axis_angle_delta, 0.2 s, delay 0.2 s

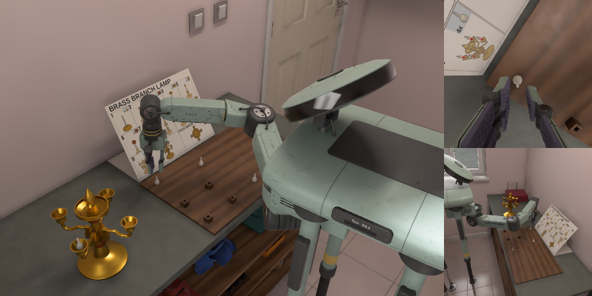R 757 -47 905, -1 0 -100, -88 -48 0, 22. Base. Camera -133 840 1903, 45 -67 -59, -82 -57 2

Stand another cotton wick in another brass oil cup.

position: 0.2 -0.2 -0.1; rotation: -0.39 -0.92 -0.04 0.4
base: 0.0 0.0 0.0
